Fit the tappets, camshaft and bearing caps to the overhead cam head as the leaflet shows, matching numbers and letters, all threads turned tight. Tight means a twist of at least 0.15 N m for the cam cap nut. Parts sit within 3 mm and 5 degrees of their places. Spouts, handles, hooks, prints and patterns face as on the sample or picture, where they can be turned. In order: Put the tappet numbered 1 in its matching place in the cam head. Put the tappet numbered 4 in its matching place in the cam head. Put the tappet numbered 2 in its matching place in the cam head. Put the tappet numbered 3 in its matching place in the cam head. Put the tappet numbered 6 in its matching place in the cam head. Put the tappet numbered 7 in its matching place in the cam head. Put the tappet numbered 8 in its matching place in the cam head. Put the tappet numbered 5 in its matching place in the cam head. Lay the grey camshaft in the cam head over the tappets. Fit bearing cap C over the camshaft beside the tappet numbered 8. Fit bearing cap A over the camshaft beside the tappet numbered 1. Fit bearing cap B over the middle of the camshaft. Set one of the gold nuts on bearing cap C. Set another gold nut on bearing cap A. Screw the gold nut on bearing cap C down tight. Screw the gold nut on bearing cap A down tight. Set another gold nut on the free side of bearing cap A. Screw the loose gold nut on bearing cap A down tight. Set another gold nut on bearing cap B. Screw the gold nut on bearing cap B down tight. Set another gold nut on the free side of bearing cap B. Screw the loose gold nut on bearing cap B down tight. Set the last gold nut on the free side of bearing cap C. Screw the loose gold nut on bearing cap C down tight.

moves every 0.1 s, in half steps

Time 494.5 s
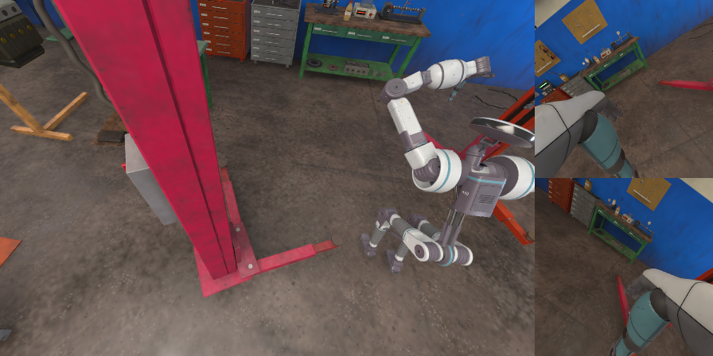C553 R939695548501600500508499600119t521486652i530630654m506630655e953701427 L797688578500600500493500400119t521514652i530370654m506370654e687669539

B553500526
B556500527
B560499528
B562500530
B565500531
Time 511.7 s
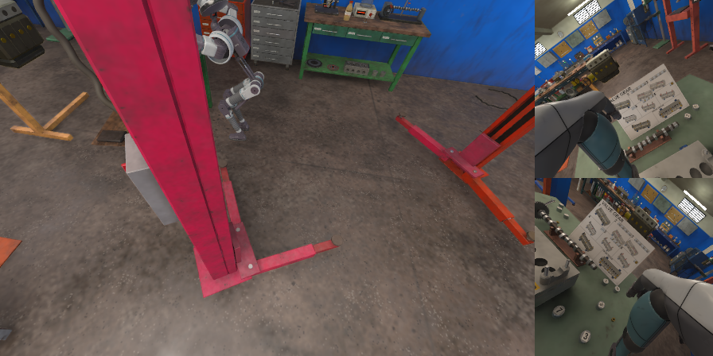C553 R303733910499600509400500494084t521486652i522626654m508556602e417717970 L274688823500600500599500486083t522514652i522374654m508445593e306669710

Rm500498492
Ri499499500m500500494 Li500501500
R501508498t500503501i499496500 L490506493500496500500t500497501i500504501
R502518497t500507501i500493500 L476518483498490499500t500493501i500506500
R505530496500498500500t500510501i500493499 L456534469498480499500t500490501i499506499
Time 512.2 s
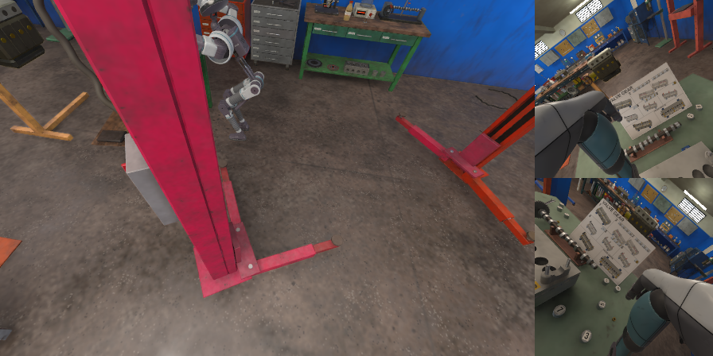C553 R303735910499600509400500494077t522489653i521619656m508555593e418717970 L272689822500600500599500489077t522511653i522381656m508445593e305670709

R505542493t500511501i500493499 L440546457498474499500t499489501i499507499
R506548492500498500500t500510500i500493499 L430552450497470498500t499490500i499508499
R507550490500498500500t500510500i500492500 L427554448497468498500t500490500i500509500
R507550493500498500500t500511500i500490500 L428556449497468498500t500489500i500510500
R507550493500496500500t500511500i500489500 L430554450497468498500t500489500i500511500
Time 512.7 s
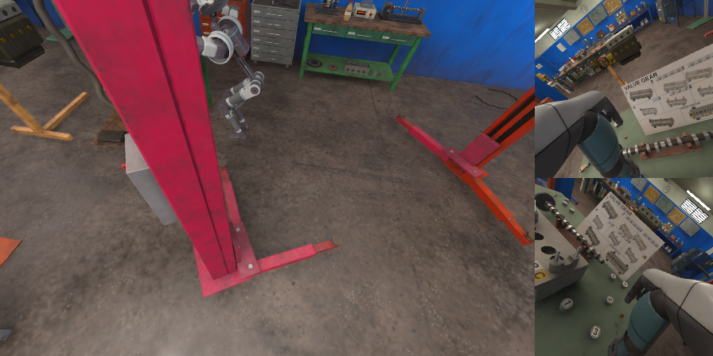C553 R305747908499600510400500492054t522506653i521606655m508555593e422718970 L254703809503600498599497516054t521494653i521394655m508445593e303677705

R507550493t500511500i500489500 L428554449497468500500t500489500i500511500e495520494
R506550495500498500500t500510500i500489500 L428554449497468500500t500490500i500511500e496516495
R505548493500498500500t500510500i500495500 L428554449497468500500t500491500i500505500
R503548495t500509500i501495500 L428554449496468499500t500491500i500505500
R501540498t500503499i501494499 L428554449496468499500t501498499i501506499
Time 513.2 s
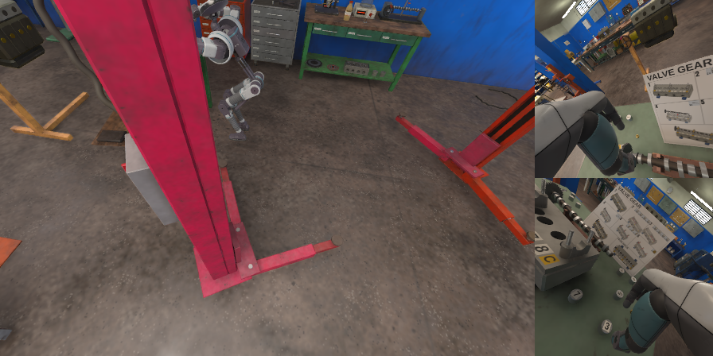C553 R306760906500600510401501489032t522522654i522593655m508555593e425719970 L235717795506600497589496545032t521479653i521407655m508446593e301683705

R500528500t501513498i502481497m500500497 L428556449497468500500t501487498i502519497m500500497e495502511
R501514498t499500500i500499500m501500500 L428556449497468500500t500500499i500501500m501500500e498490513
R503504500t500502500i499500500m500500501 L431550448497468500500t500499500i500498500m500500501e492504519
Rt499497501i498509502m500500502 L430552450497468500500i499491501e485520524
R498500499500498500500i499504501 L427556450496468502500t500500501
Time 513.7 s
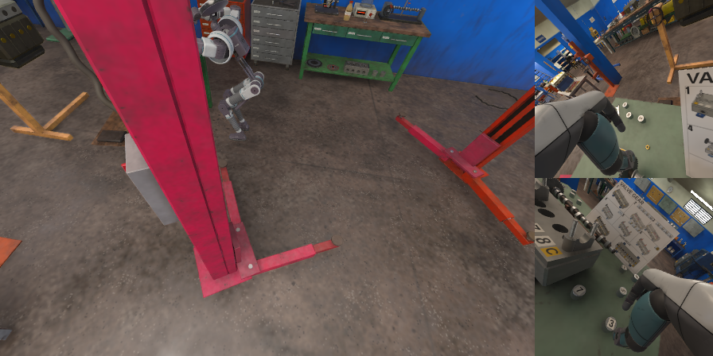C553 R307764906499600510401500490024t521526653i522587654m508555593e426720970 L217732781509600497572496570026t522475653i522412654m509446593e299686709

R497500500 L426556449496468502500
L428556449497468500500
L432558451497470500500
L435562453496470502500
L441570458496468502500e481538550
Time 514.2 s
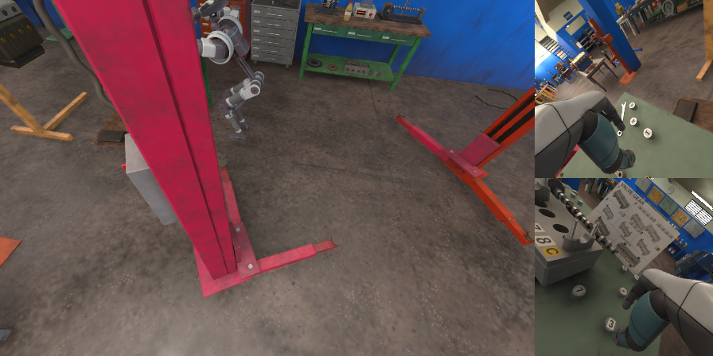C553 R306764906499599510401500489026t521526653i522590655m508555593e426720970 L198748767510599497548498587026t522474653i522410654m508446593e294696719

L451580465496468502500e482544553
L466574478498474503500e487538542
L483556490498486503500e493528524
L494530498499494502500
hold
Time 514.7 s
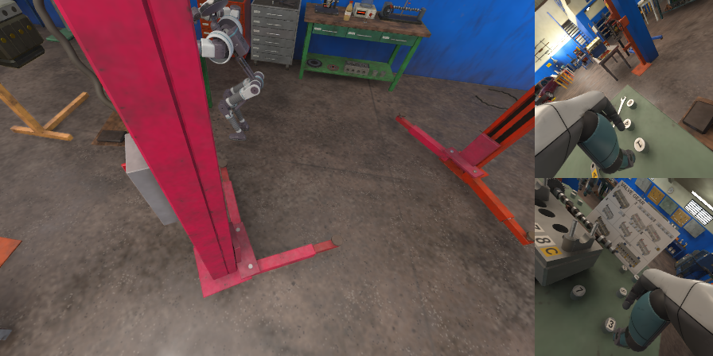C553 R306764906499600510401500489026t521526653i522590655m508555593e426719970 L190764762510599497531499595026t522474653i522410654m508446593e291704728

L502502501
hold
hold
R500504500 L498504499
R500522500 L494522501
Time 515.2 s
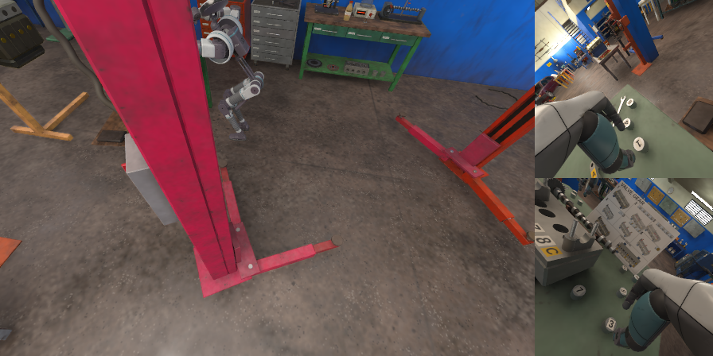C553 R306764906499600510401500489026t521526653i522590655m508555593e426719970 L190764762510599497531499595026t522474653i522410654m508446593e291705728

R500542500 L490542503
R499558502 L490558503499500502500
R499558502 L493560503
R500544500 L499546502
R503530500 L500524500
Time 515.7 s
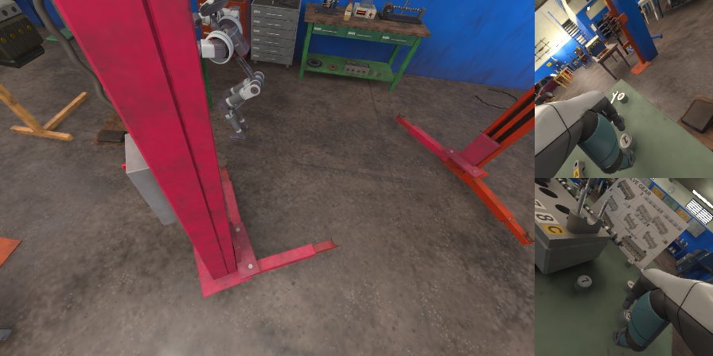C553 R306777906499599510401500489026t521526653i522590655m508555593e427721970 L189777762509600497531500595026t522474653i522410654m508446593e290712730

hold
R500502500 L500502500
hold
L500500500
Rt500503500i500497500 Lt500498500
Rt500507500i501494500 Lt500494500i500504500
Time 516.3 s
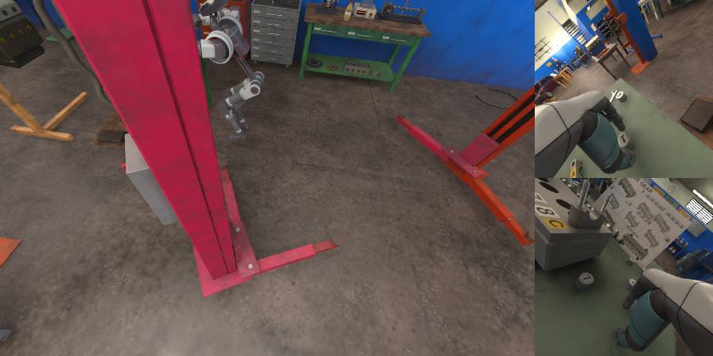C553 R306778906499600510401500489025t521526653i522590655m508555593e427721970 L189779762509600497531500595026t522474653i522410654m508446593e290713730

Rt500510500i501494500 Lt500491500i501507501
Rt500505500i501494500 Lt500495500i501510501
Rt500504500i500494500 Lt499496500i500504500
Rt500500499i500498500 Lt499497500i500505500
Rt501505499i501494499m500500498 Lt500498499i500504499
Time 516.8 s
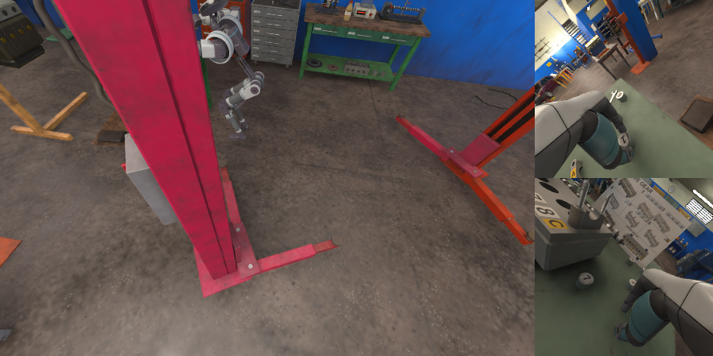C553 R306778906499600510401500489012t521535653i523581655m508554593e427721970 L189779762509600497531500595014t521466653i523417655m508446593e290713730

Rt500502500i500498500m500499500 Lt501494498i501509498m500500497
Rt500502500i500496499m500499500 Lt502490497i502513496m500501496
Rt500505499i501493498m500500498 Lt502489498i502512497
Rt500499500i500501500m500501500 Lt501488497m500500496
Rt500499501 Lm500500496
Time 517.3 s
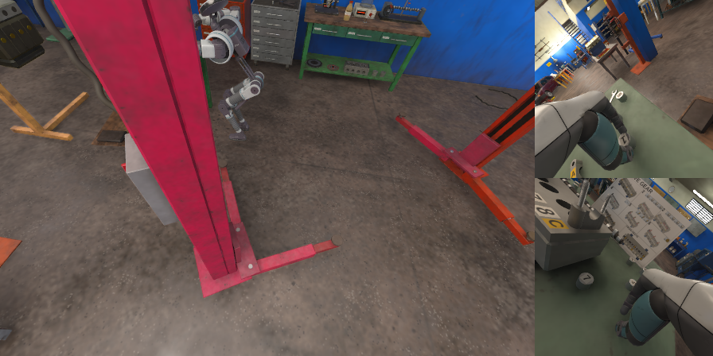C553 R306778906499600510401500489004t522540652i524574654m509554591e427721970 L189779762509600497531500595013t522466653i523420655m508446589e290713730

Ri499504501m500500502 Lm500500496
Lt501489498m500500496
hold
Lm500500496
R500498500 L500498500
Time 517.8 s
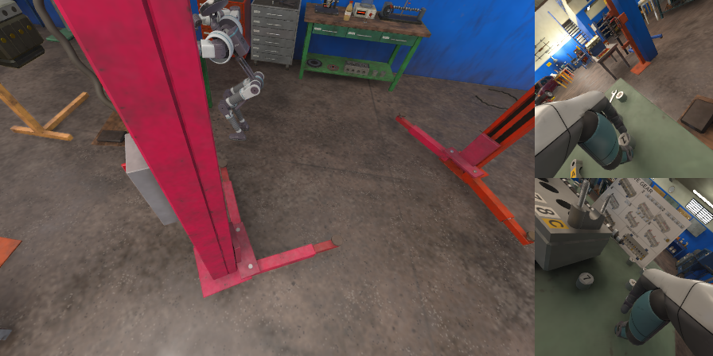C553 R306778906499600510401500489009t522537654i523578655m509554593e427721970 L189779762509600497531500595013t522466653i523420655m509446583e290713730

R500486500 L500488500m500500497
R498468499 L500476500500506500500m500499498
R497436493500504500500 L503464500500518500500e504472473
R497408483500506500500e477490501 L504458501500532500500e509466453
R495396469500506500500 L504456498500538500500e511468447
